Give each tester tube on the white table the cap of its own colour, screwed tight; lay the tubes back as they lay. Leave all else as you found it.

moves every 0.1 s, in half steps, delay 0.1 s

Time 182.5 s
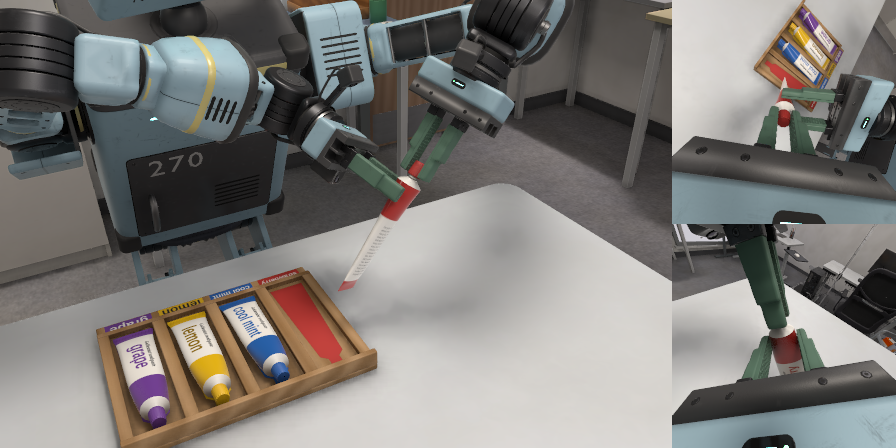C531 R518595423572538442462452421036e417547418 L522590425448581474435482574017e569566511

L503508503441594470500
L503506503441592470500
L503506501441592470500e501522491
L504506501441592470500
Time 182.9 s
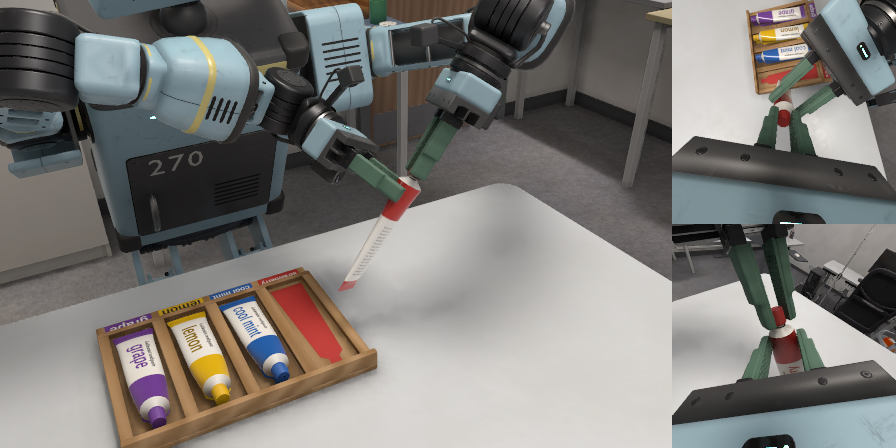C531 R519595423572538442462452421036e417547418 L522590426447581474498529596017e569569510

L504506501441594470500
L504504501440594468500
Re497498499 L503506501440592468500e499520492
L503506501443588471500
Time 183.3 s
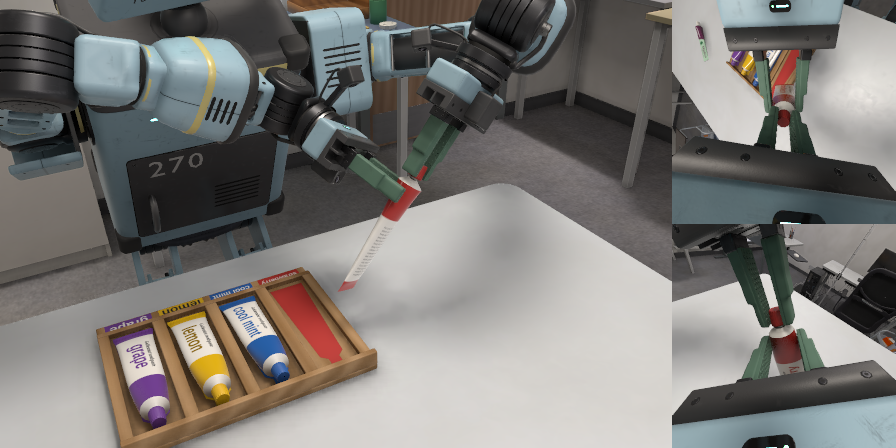C531 R519595423571538441461452421036e417547418 L522590425447581475562557554017e570573509

L504506501459564478500
L503506501481530488510e502488506
Re498498501 L503504501514480504508e501464515
L503500501542436517500
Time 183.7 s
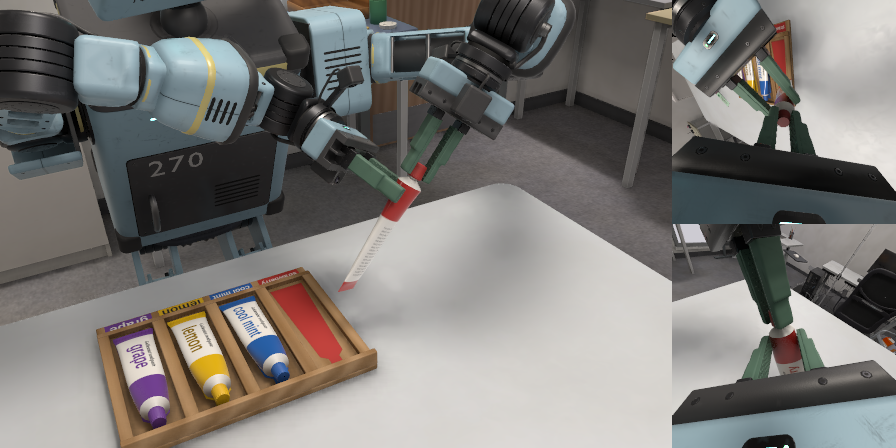C531 R519594422572538441461452422036e417547418 L522591426448581475584555503021e570575508

L502498499555414525500
L502498499558410526500
L504500501558410526500
L503498501558412526500e499484509
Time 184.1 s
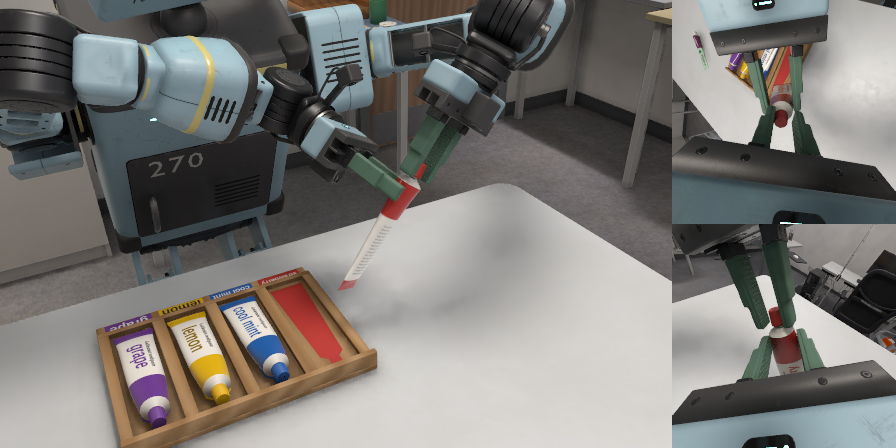C531 R518594422572537441461452422036e417547418 L522591426448582475556554562025e569568510

L503498501556412527500
L500498500556412527500
L500498500558410526500
L498498501558410526500e496484501
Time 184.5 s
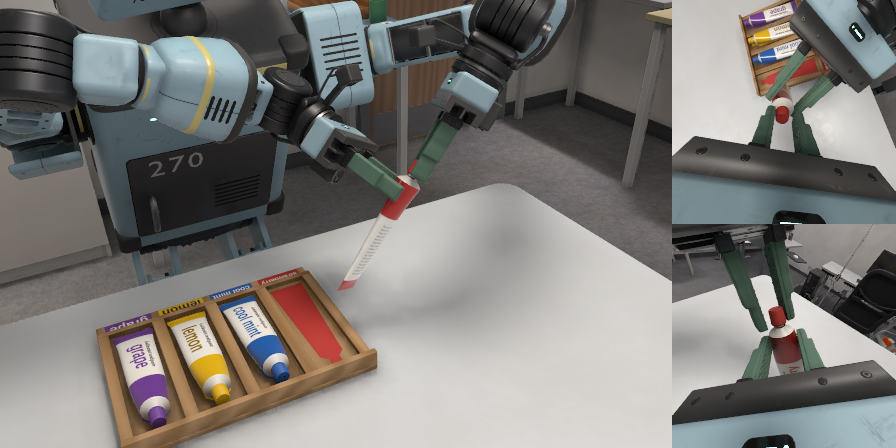C531 R518594423572537441461452422036e417547418 L522591426448582475492525597025e569564512

L500500500558412526500
L501500502554416528500
L500498500539438520500e499494503
L500498500520472508484
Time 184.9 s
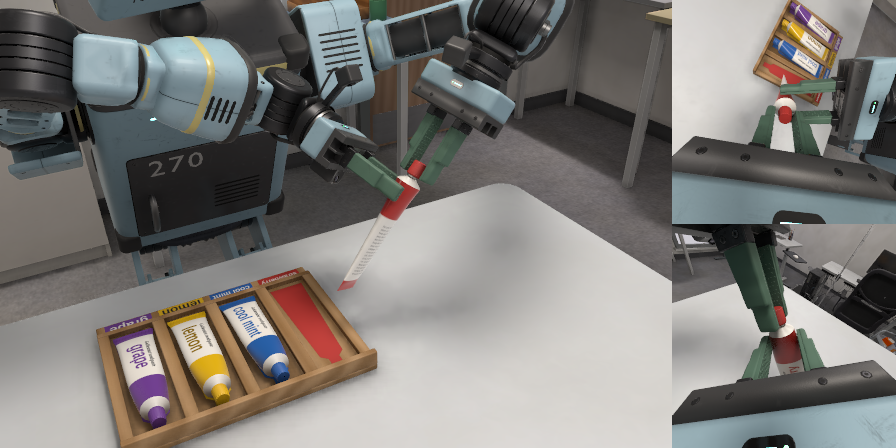C531 R518594423572537441461452422036e417547418 L522591426448582475434480572025e568560513

L500502500487522494500
L500500500457564481500
L501502502444584473500
L501500502441588472500
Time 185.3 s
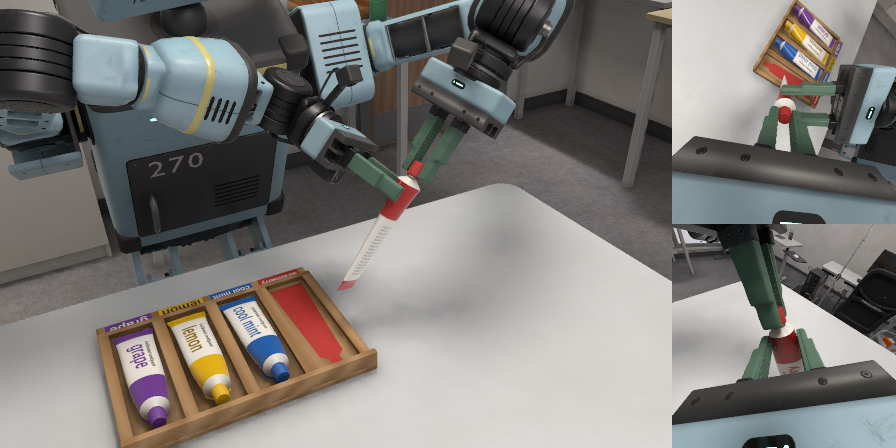C531 R518594423572538441461452422036e417547418 L522590426448581475441486579017e568562513

L500500500444590473500
L498502501444590473500e504524492
L498502501443590471500
L499502503443590471500
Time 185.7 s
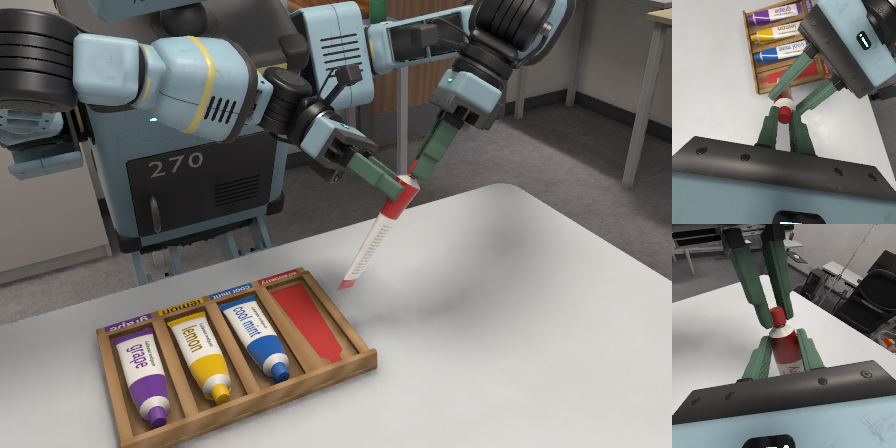C531 R518594423572537441461452421036e417547418 L522590425448582475503531595016e569566511

L499502503444588473500
L499502504444588473500e503522497
L501504504443590471500
L501504504446586472500
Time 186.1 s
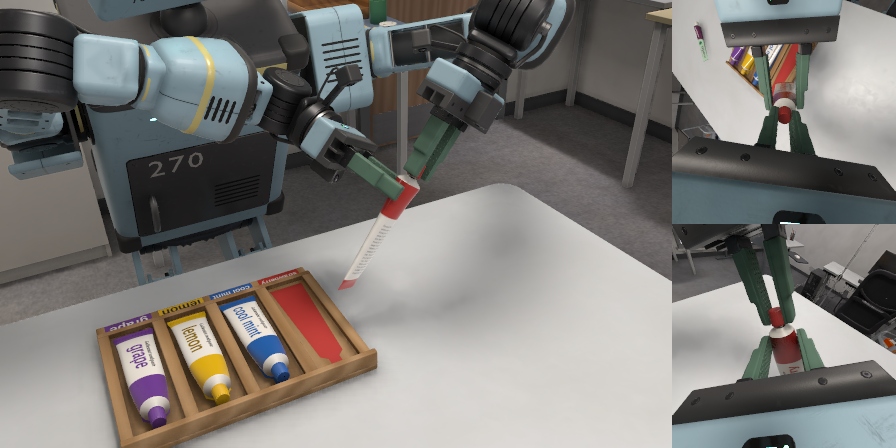C531 R518594423572537442462452421036e417547418 L522590425448582474563557553016e569569510

L501502504461562480500
L501504504479536488500
L501504504492516494500
hold
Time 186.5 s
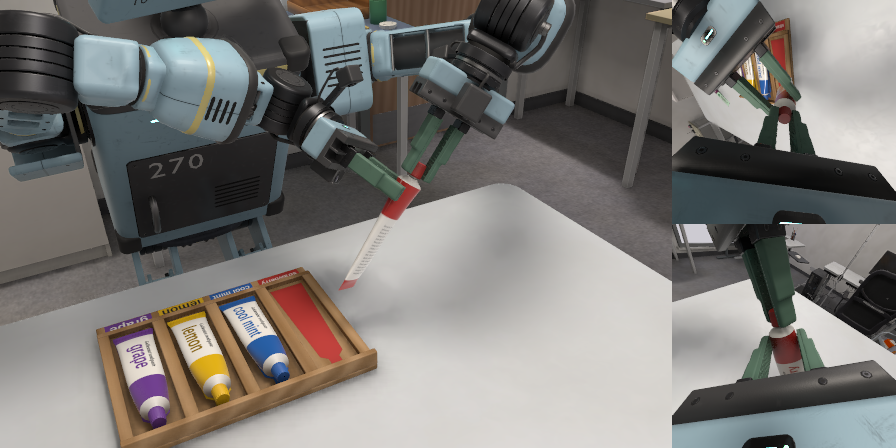C531 R519595424572538442462451421036e417547418 L522590425448581474584554500016e570572510

hold
L500500500500500500500
hold
hold
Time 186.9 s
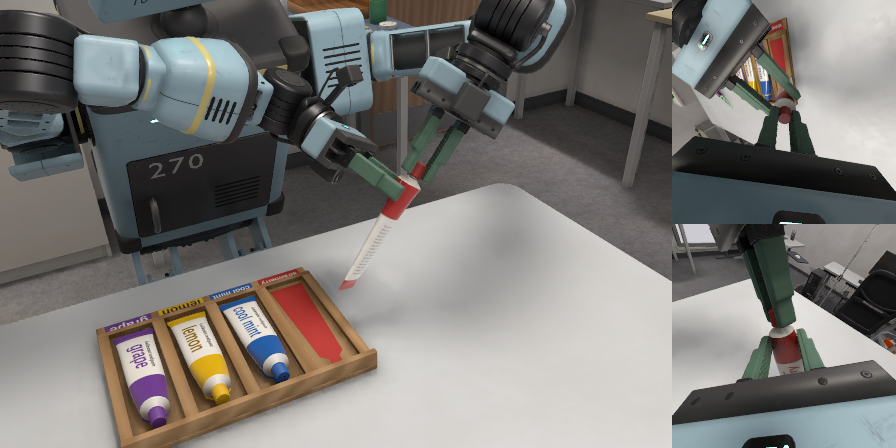C531 R518594423572538442462451421036e417547418 L522590425447581474584554497016e570572509

hold
L501504504529464509510
L502504506552428520508
L501500504558412526500
L501500502558410526500e499488504
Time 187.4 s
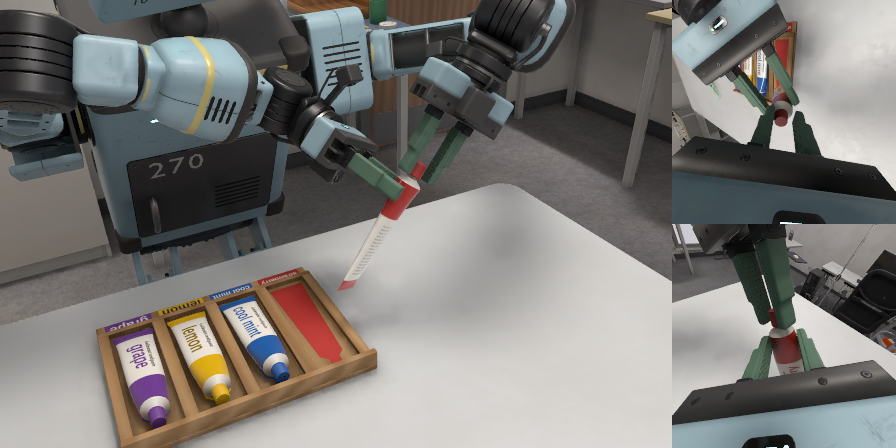C531 R518594423572537441461452422036e417547418 L522591426448582475577557528026e569570510

L502500499558410526500
L502502499558412526500
L502502499556412527500
L500500500556412527500
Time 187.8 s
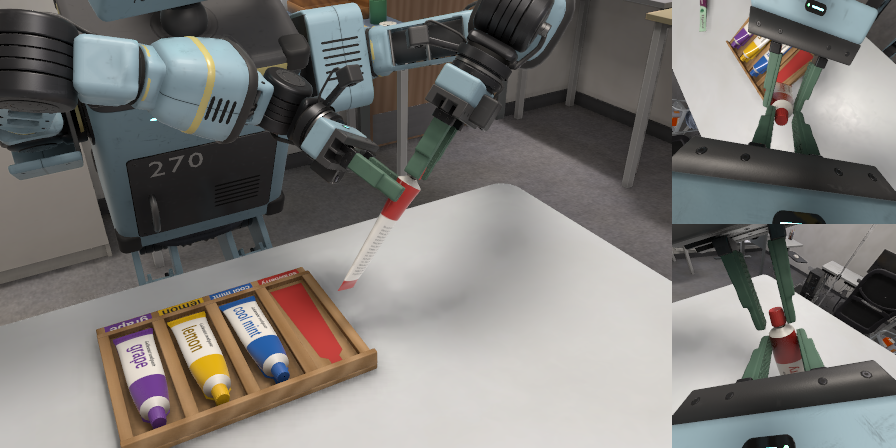C531 R518594423572538441461452422036e417547418 L522591426448582475527543586025e569567511

L498498501558412526500
L500498500558412526500
L500500500556412527500e498488505
L500500500556412527500
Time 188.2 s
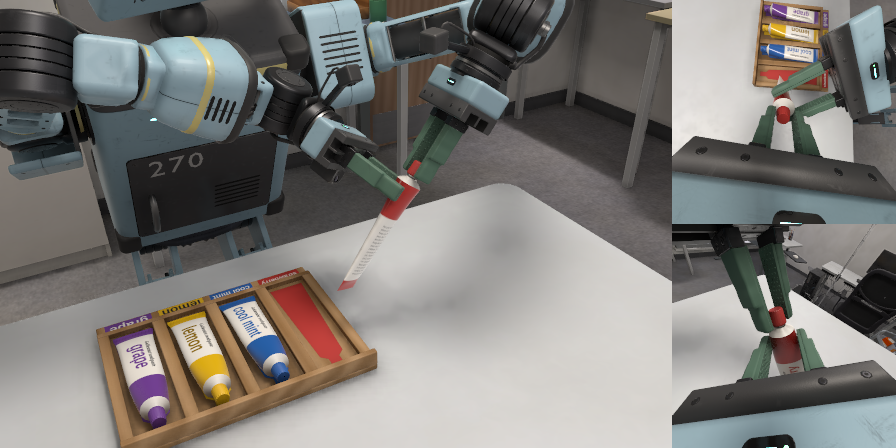C531 R518594423572537441461452422036e417547418 L522591426448582475460503592024e568562513

L500500500556414527500
L498498501556414527500
L498500501558412526500
L498500501558412526500
